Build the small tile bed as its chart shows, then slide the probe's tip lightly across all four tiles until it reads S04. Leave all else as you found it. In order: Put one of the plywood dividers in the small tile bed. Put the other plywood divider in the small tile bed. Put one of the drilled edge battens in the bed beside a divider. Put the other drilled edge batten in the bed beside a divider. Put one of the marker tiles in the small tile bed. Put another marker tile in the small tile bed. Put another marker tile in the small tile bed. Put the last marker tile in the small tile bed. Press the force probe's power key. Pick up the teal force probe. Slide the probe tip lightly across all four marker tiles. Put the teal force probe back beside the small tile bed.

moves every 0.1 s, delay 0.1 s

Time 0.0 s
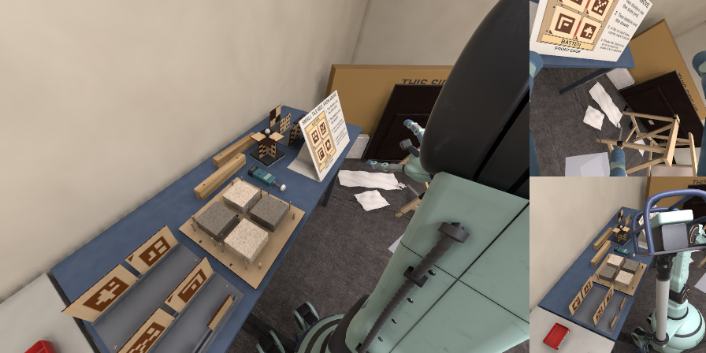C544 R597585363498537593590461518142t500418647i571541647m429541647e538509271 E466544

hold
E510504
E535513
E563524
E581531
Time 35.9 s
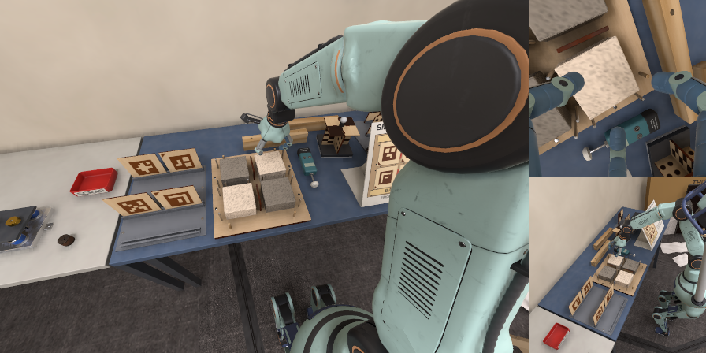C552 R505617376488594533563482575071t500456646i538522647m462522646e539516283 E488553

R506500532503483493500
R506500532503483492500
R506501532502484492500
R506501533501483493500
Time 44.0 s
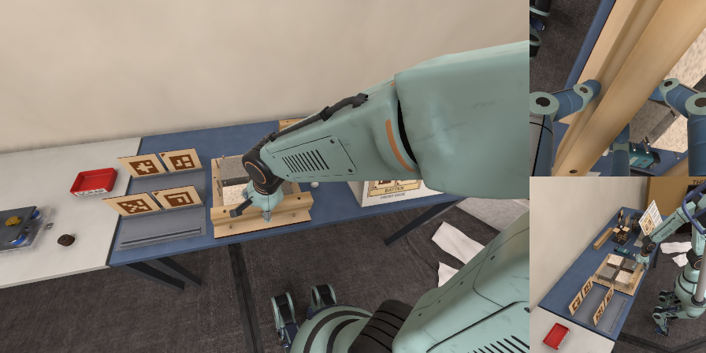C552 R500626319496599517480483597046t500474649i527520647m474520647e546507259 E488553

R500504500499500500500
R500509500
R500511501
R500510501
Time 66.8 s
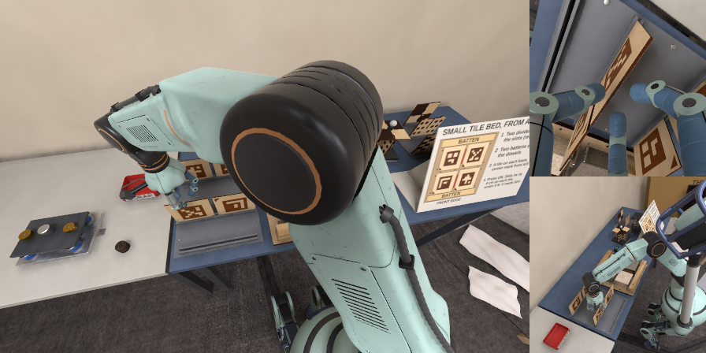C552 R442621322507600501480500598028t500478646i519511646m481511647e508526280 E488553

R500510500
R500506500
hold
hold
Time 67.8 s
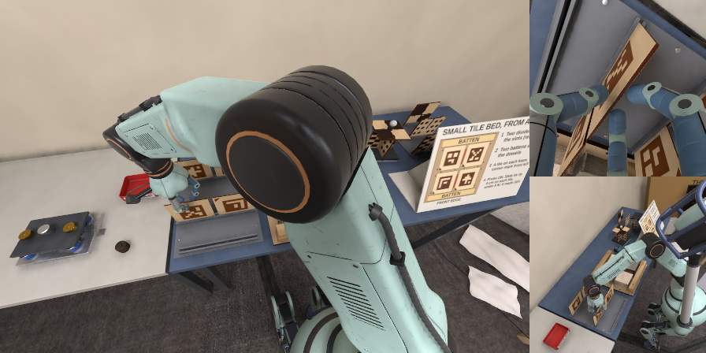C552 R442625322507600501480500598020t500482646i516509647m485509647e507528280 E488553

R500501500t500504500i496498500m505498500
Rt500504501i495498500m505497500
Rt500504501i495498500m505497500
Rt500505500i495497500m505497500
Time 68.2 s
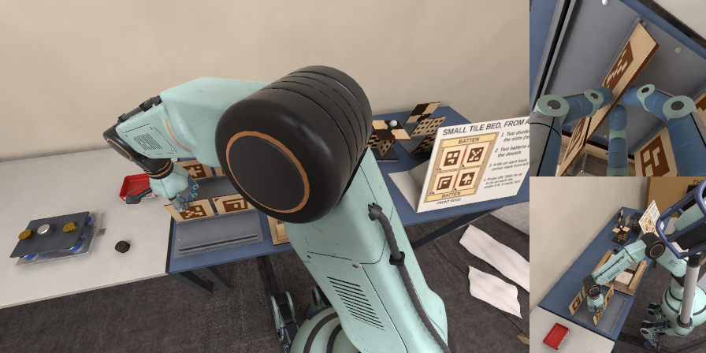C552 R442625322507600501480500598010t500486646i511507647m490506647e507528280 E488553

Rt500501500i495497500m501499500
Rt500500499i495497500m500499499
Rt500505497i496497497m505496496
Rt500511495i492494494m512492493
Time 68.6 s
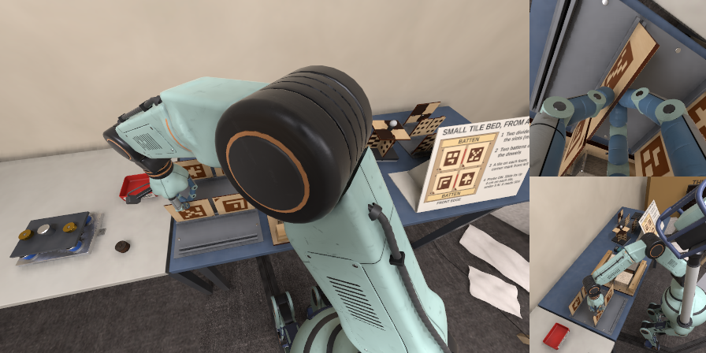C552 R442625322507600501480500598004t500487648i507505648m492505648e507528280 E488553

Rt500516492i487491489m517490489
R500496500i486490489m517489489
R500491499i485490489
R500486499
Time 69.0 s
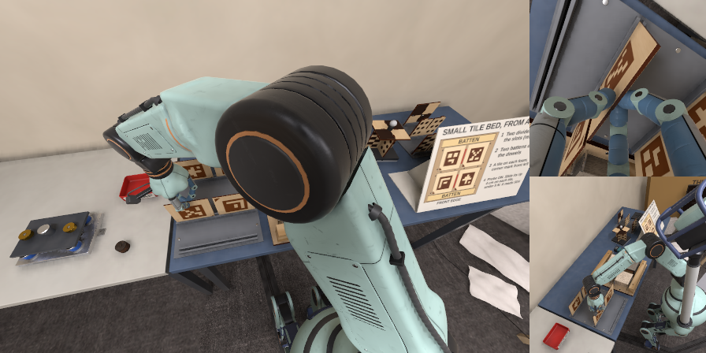C552 R442625322507600501480500598000t500489647i506504646m495504646e507527280 E488553

R500483500
R500482500
R500484500
R500489500
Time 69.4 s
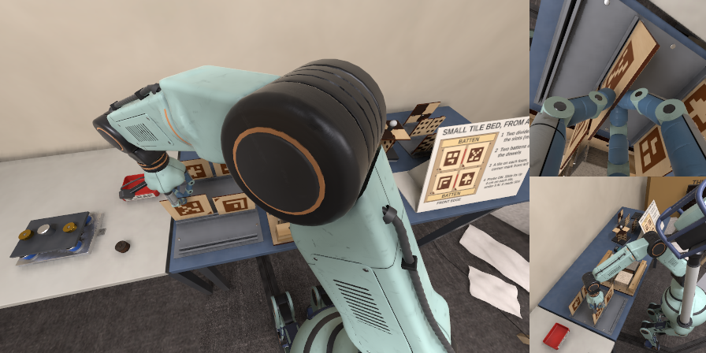C552 R442618322507600501480500598000t500489647i506504646m495504646e509526279 E488553

hold
hold
hold
R504493507
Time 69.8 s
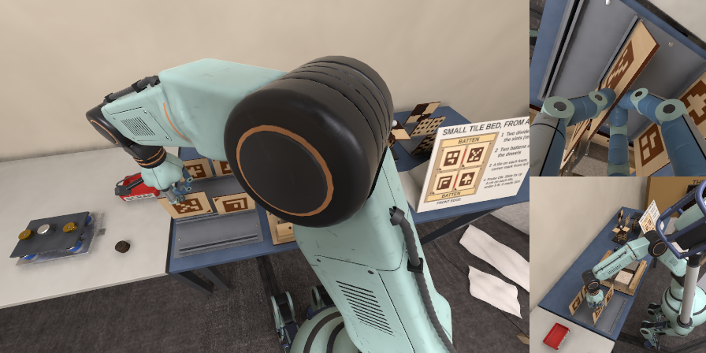C552 R442615322507600501480500598000t500489647i506504646m495504646e509525279 E488553

R509485515499502501500
R521481523499506504500
R532480528499510507500
R540483527498513509500
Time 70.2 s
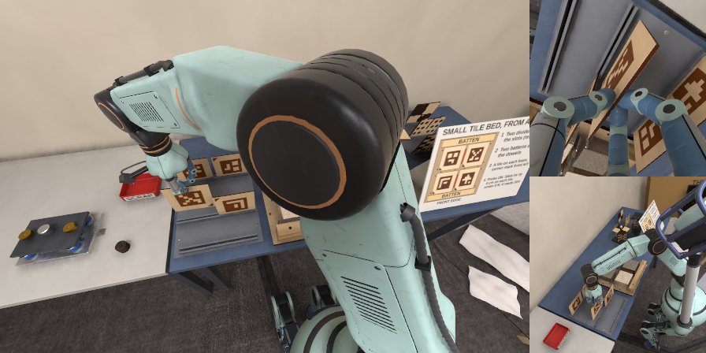C552 R447610328505600500484501599000t500489647i506504646m495504646e513524280 E488553

R543488524497514510500
R544492522496515511500
R544494519496515511500
R545496518495515510500
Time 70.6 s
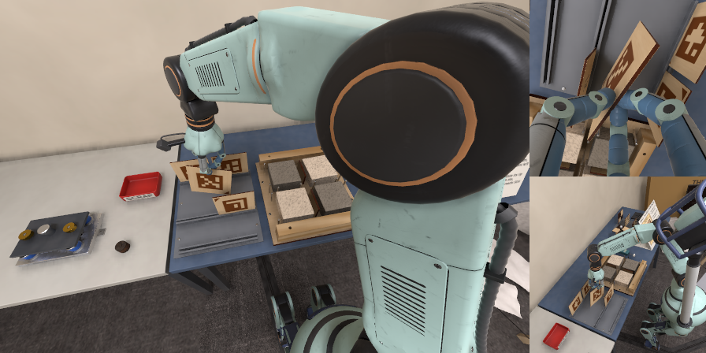C552 R464605338489599496504504600000t500489647i506504646m495504646e527517279 E488553

R544496516494515510500
R544497516493515510500
R544498516493514509500
R545499516492514509500
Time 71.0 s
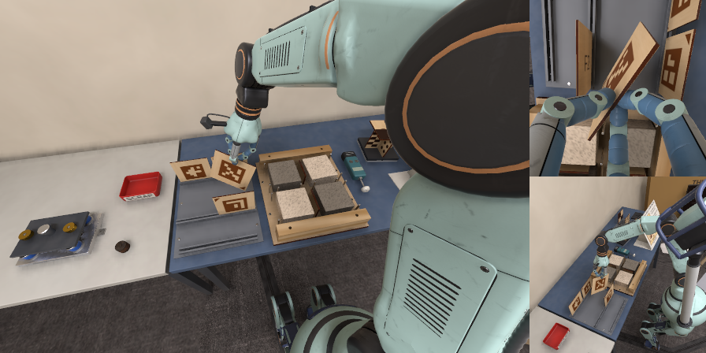C552 R483603345472596492526515595000t500489647i506504646m495504646e538514277 E488553

R545499515492514509500
R546500514491514509500
R546501514490514509500
R546502514489513509500
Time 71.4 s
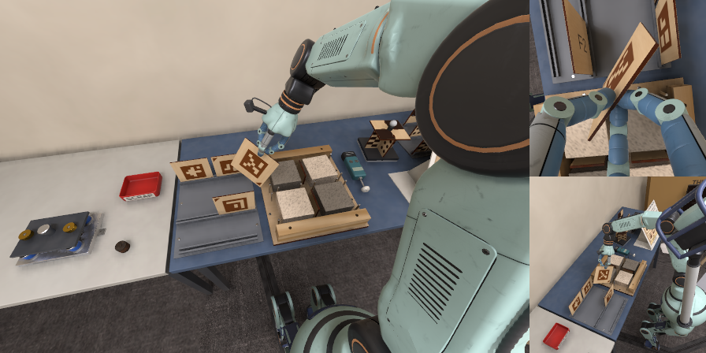C552 R502602352456589488542532585000t500489647i506504646m495504646e545514279 E488553

R546503514489513508500
R546504514489512508500
R547504514488512508500
R546505514487512508500
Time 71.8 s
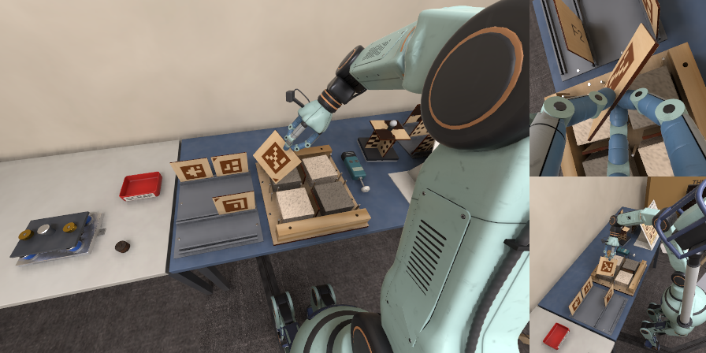C552 R521603358442580484552551569000t500489647i506504646m495504646e552518288 E488553

R546506515487511508500
R547507515486510508500
R547508514486510508500
R547509514485510508500
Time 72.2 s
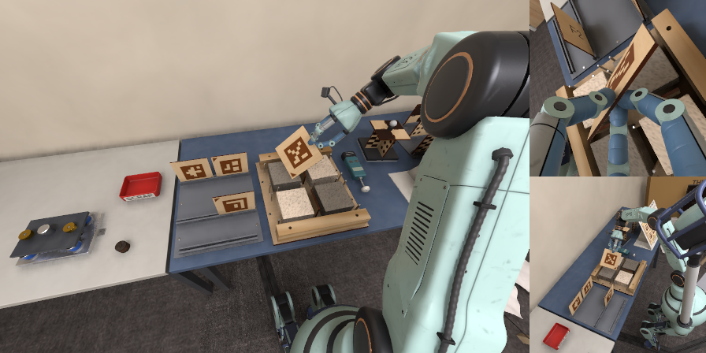C552 R541604364430569480554569548000t500489647i506504646m495504646e562527299 E488553

R546510515485509508500
R542515514485508508500
R537520513485507507500
R528526510488505506500
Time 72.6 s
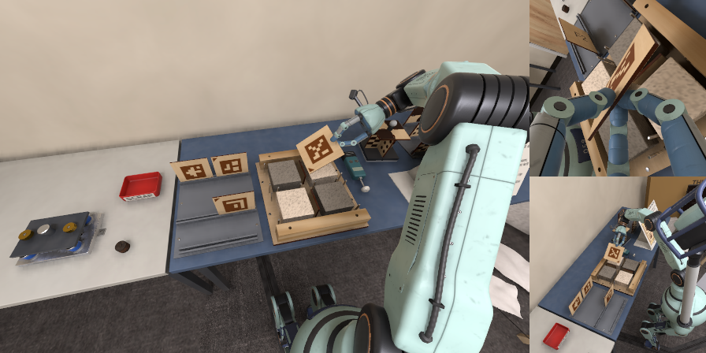C552 R560609370420555477550583523000t500489647i506504646m495504646e576543311 E488553

R516529507491504504500
R504527503495503503500
R498522500
R497513499499500500500
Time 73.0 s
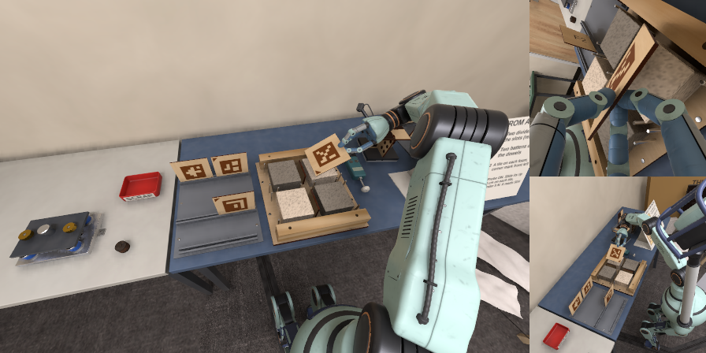C552 R568620373415546474546589508000t500489647i506504646m495504646e585558318 E488553

hold
R500500500500500500500
R500500500
Rt500513493i486491490m515490490
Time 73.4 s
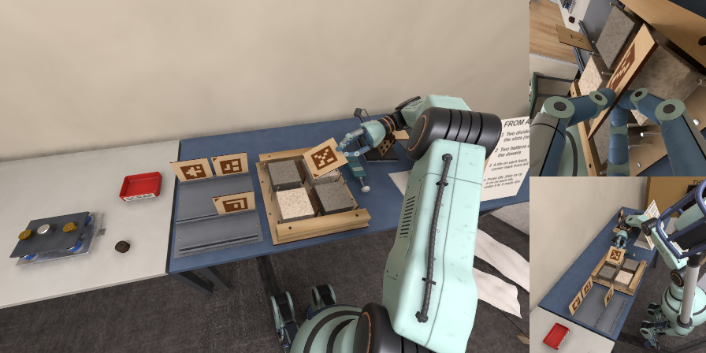C552 R568623373415546474545589507000t500489647i506504646m495504646e585559318 E488553

R498504500499501502500t500512494i487492491m514491491
R497507499499501505500i488493492m513491492
R496510499499500505500t500511495m512492492
R495511499499500504500i489493493
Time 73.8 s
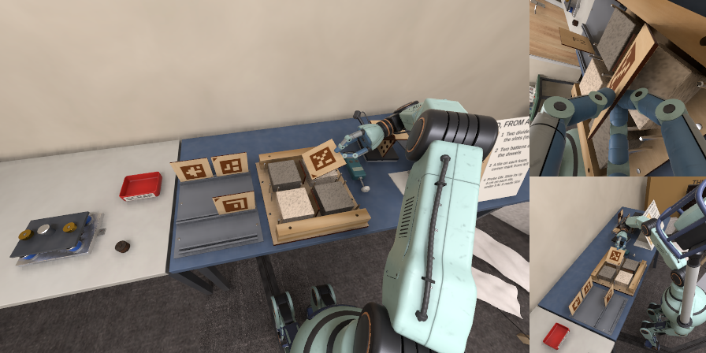C552 R567625373413542474541591506001t500489647i506504646m495504646e585561319 E488553

R496512499500500501500m511492492
R498512499501500498500
R501512500502500496500t500511495m511492493
R504511501503500495500i490494493
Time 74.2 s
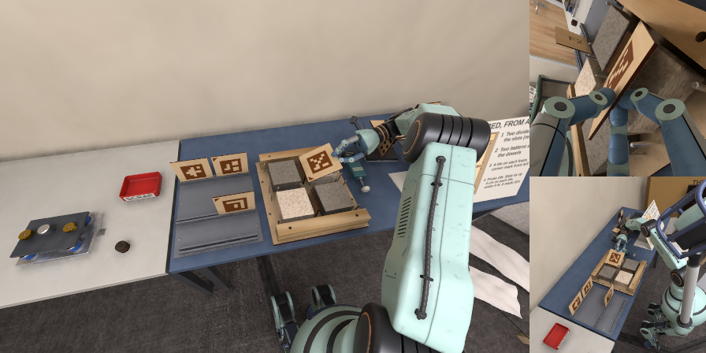C552 R566630372413542475541591506001t500489647i506504646m495504646e585563320 E488553

R505512501503499495500t500510495
R504512501502499494500m511492493
R502512501502500495500
R502510500502500495500
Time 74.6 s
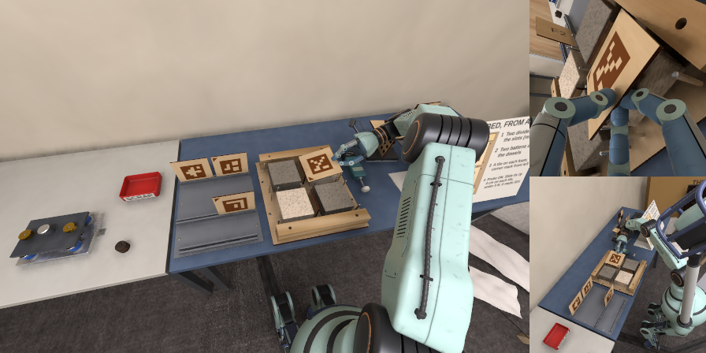C552 R567636373416549475548587510001t500490647i507505647m495505647e585564320 E488553

R501509500502500496500
R501508501502500496500
R500509500502500496500
R500508500502500496500t500508496i491492494m509491493
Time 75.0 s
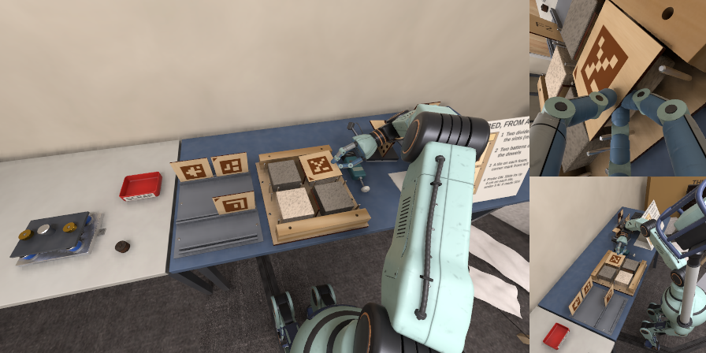C552 R568640373419554477552584512002t500490646i507507647m495507647e584563320 E488553

R500505500t500505498i494493496m506492495
hold
hold
Ri493493495
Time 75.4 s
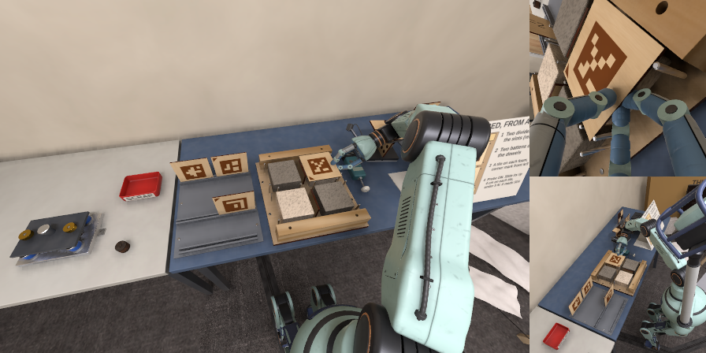C552 R568641373420556478554583514003t500490646i507507647m495507647e584562320 E488553

Rm507492495
Rt500503498i497495496m503494496
R501502500t500497499i503499498m496498498
R502502501t500494500i507501499m491501499
R504501501t500494501i507502500m491502500
R507498501i507502501m491502501
R509495502i503501501m496501501
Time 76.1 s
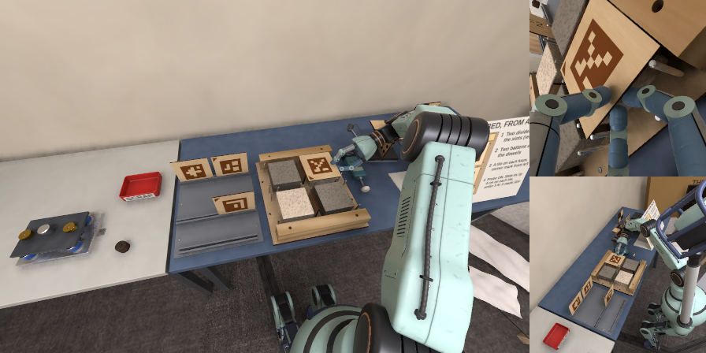C552 R569642373420556478555583514014t500484646i512508646m488507646e585563320 E488553

R506489501m499500500
R503483500i499500500
R502481500t500501500
R502484500m501500500
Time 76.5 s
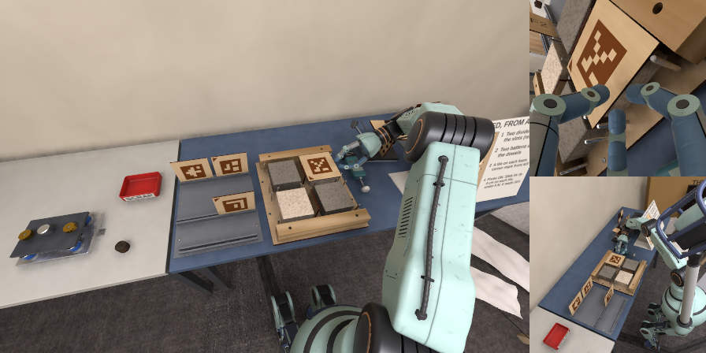C552 R572637374421556478555583514019t500482647i515509647m484508647e585562319 E488553

R501490500
hold
hold
hold
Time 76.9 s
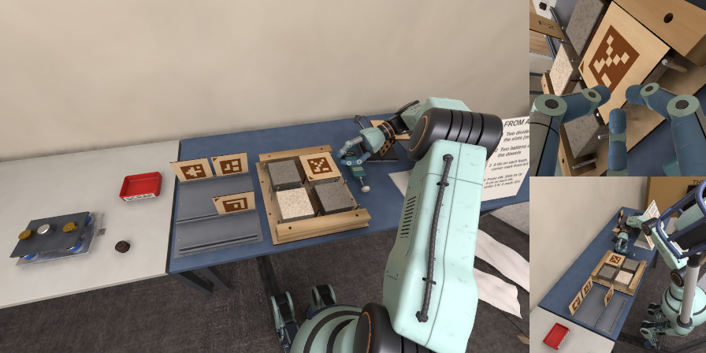C552 R572633374421557478555582514018t500483647i515509647m485508647e585560318 E488553

R494492500t500495500i504502500m496503500
R486484499502499500500
R474477498505497499500m496502500
R463473497507495498500
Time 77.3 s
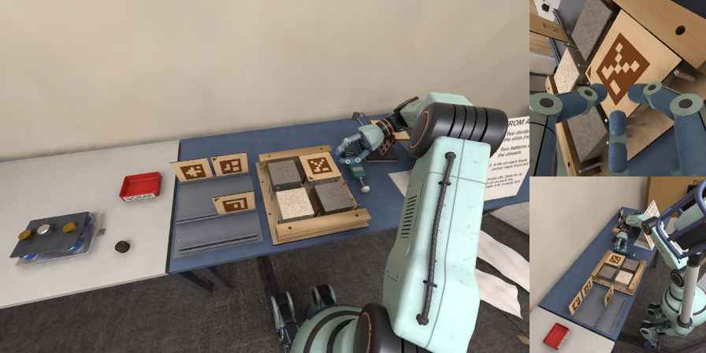C552 R568628374421557478555582516025t500479647i518510647m482511647e583557317 E488553

R455475497509494497500
R451479496512492497500
R448483496514490497500
R448486496514489496500
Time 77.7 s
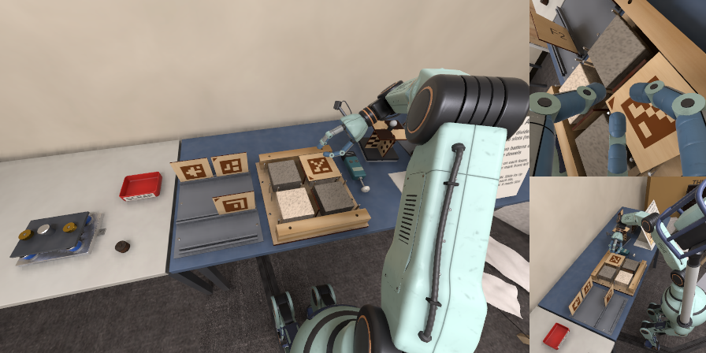C552 R549618372426564479555576534027t500478647i519511647m481511647e571542312 E488553

R448488496514489496500
R448489497514489496500
R449489496513488496500
R449490496513488496500
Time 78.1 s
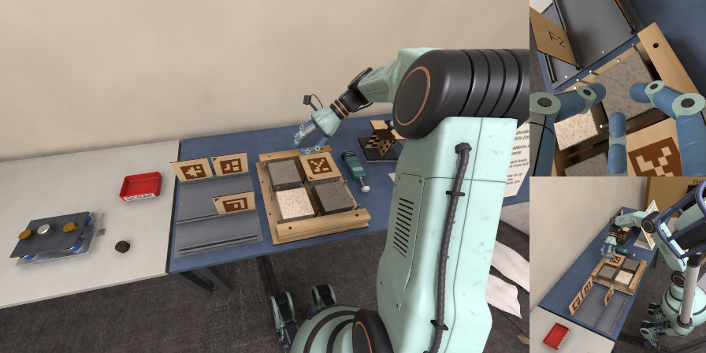C552 R526614371433572482552563558027t500478647i519511647m481511647e558532305 E488553

R448491496513488496500
R448490496513487495500
R449491496512487495500
R449491496512487495500
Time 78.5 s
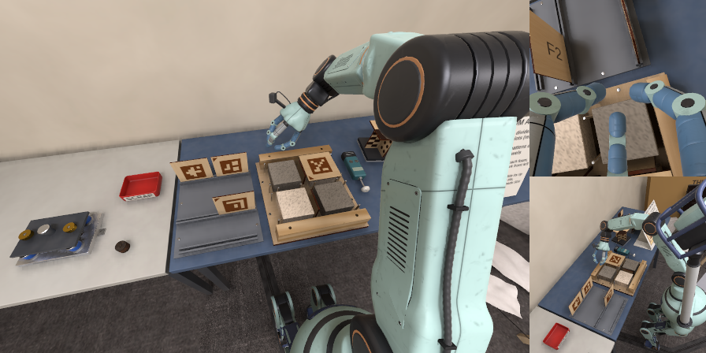C552 R504610369442580484542546578027t500478647i519511647m481511647e547526299 E488553

R449491496512486496500
R449491496511486496500
R449493496511486495500
R448493497511486495500
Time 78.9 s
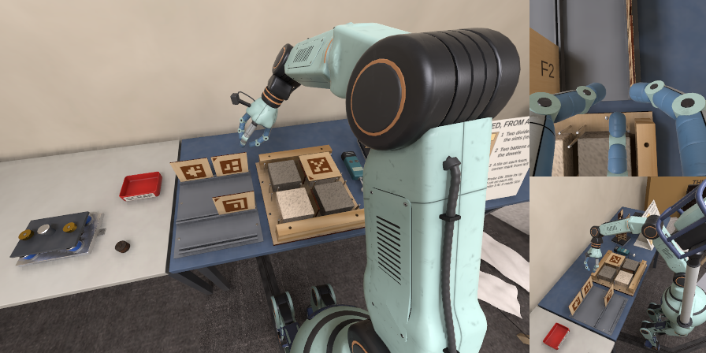C552 R482607367451586487527529592027t500478647i519511647m481511647e538525296 E488553

R449493496510486495500
R449494496509485495500
R449496496509485495500
R449497496509485495500
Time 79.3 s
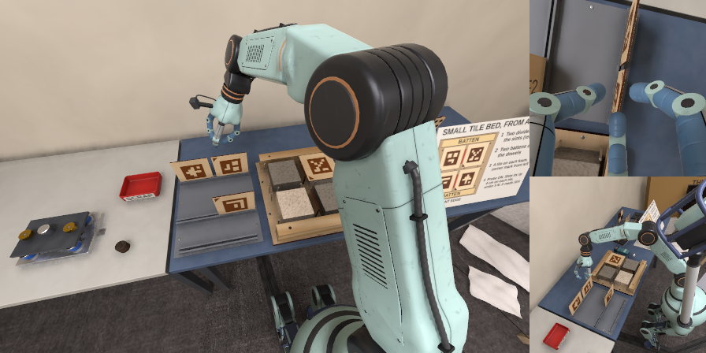C552 R460604365461592490507514599027t500478647i519511647m481511647e527529297 E488553

R451502496508485494500
R454509496507486495500
R463519497506489496500
R474525498504492497500
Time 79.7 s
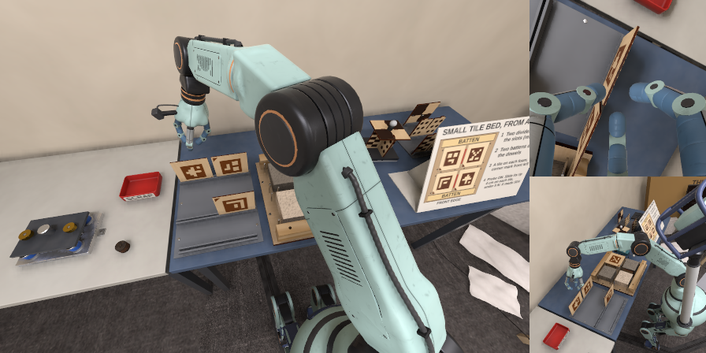C552 R440607364471595493486503599027t500478647i519511647m481511647e514538299 E488553

R485525499
R494522500501498500500
R499513500
hold
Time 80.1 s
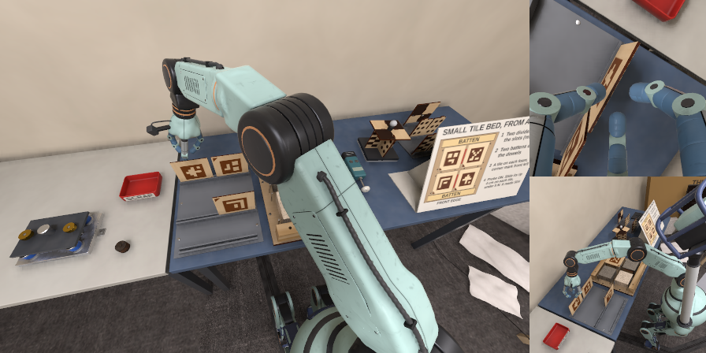C552 R435617363474596494480501598027t500478647i519511647m481511647e507545301 E488553

hold
hold
R500506501
R500512500
R500515500
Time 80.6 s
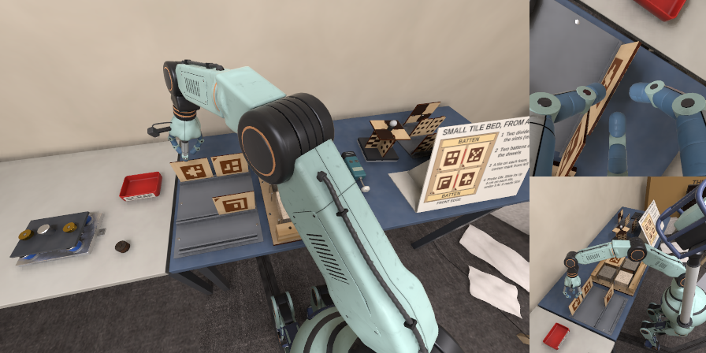C552 R435618364473596494480500598027t500478647i519511647m481511647e507545301 E488553

R500515500
R500514500
R500511500
R500506500
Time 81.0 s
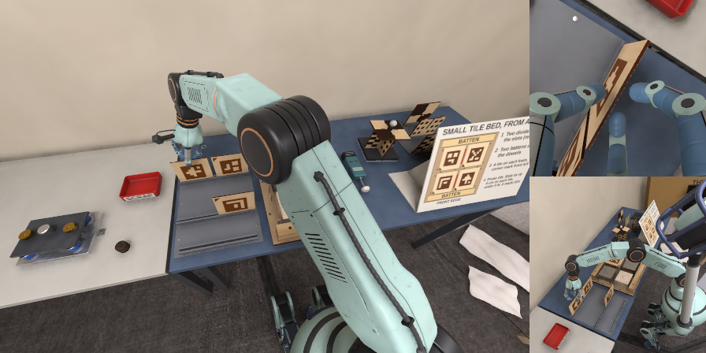C552 R435624363473596494480501598027t500478647i519511647m481511647e507546302 E488553

R500502500
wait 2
Rt500506500i495497500m505497500
hold
Rt500506500
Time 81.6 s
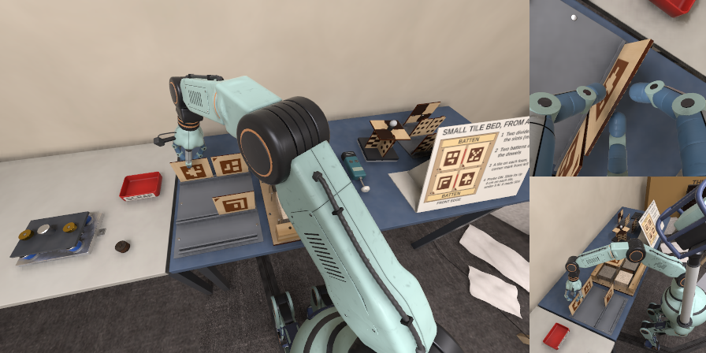C552 R435626363473596494480500598026t500479647i518511647m481510647e507546302 E488553

Rt500506500i495497500m505497500
Rt500506500i495497500m505497500
Rt500506500i495497500m505497500
Rt500506500i495497500m505497500
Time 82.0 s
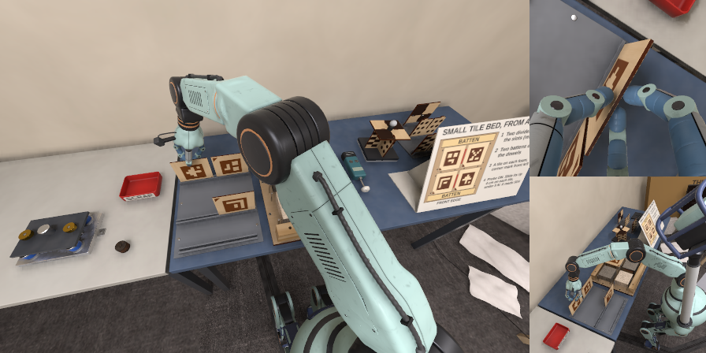C552 R435626363473596494480500598011t500488647i512507647m488507647e507546302 E488553

Rt500501499i495496499m501500499
Ri494496499
Rt500506497i496496497m505496497
Rt500512495i491493493m511493494
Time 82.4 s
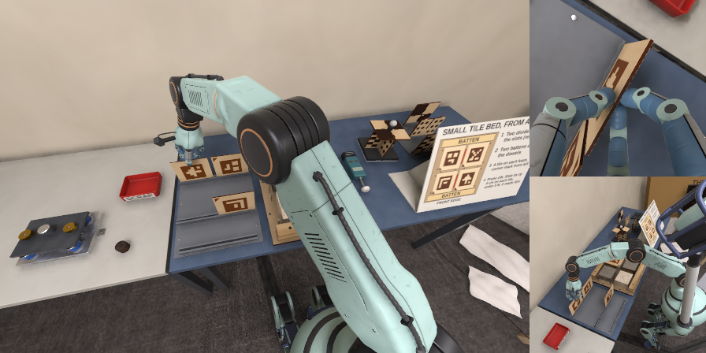C552 R435626363473596494480500598006t500488648i508506648m490506647e507546302 E488553

Rt500517492i486490489m516490490
R500497500t500517491i485489489m515490490
R500491500t500516492m514489491
R500486500i486489490m513489491
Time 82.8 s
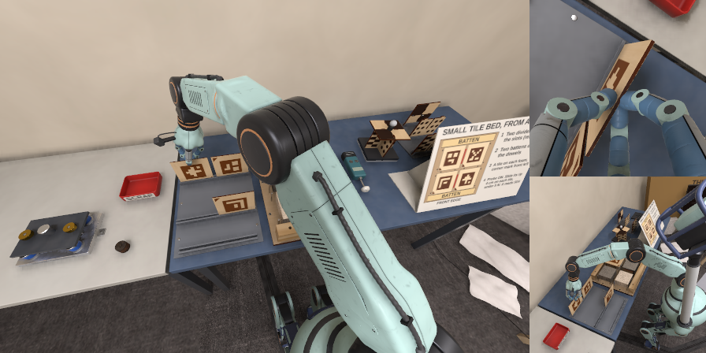C552 R435625363473596494480500598001t500491647i506506646m494506645e507546302 E488553

R500483500i487488490
R500482500
R500484500
R500489500
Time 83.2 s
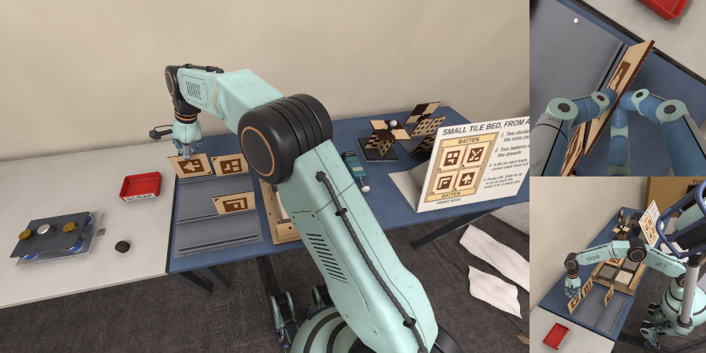C552 R435619363473596494480500598001t500491647i506505646m494505646e507545301 E488553

hold
R500499500
hold
hold
R503491504
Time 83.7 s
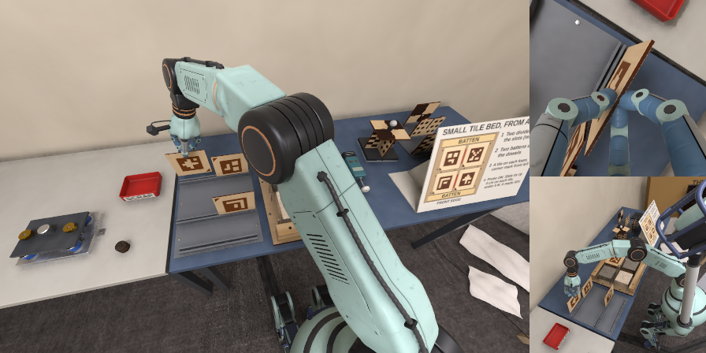C552 R435616363473596494480500598001t500491647i506505646m494505646e507544301 E488553

R508482509500501501500
R517472515500504502500i488488490m512488491
R526465518500506503500
R533463518499508504500
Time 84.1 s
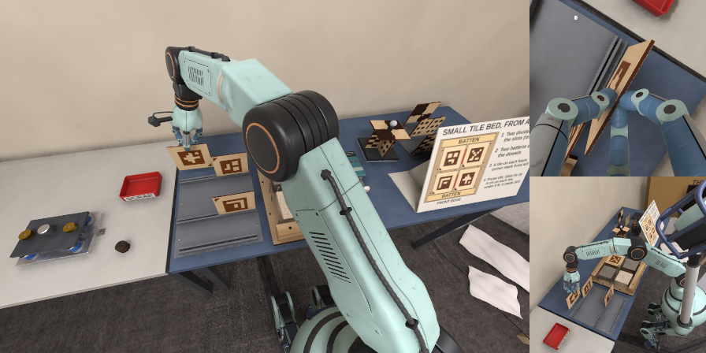C552 R438609367472596495483500598001t500491647i506505646m494505646e510543302 E488553

R540466516499511505500
R545470513499513507500
R548473510498515509500
R549478507497516509500t501516491i489487491
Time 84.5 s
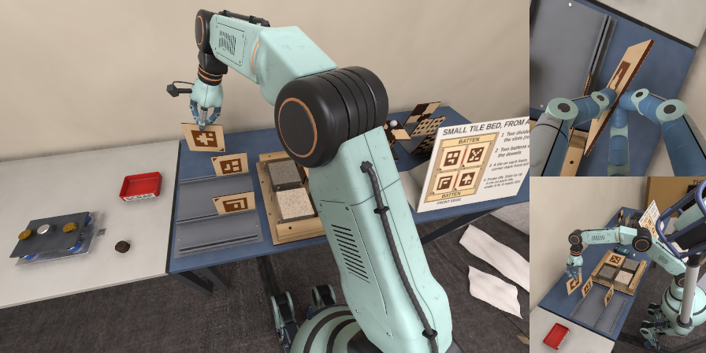C552 R454594374464593499498500600000t500491648i506505646m494505646e521534300 E488553

R550482504496516509500
R550487500495515509500
R550491498494515509500
R549495495493514509500
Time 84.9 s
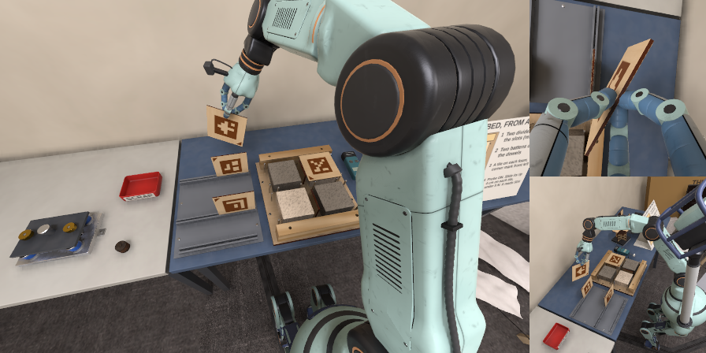C552 R476586376451587504521507597000t500490648i506505646m494505645e536523292 E488553

R549498493493514509500
R548501490492514509500t501517490m511488491
R548504488491514510500
R549506486490513510500
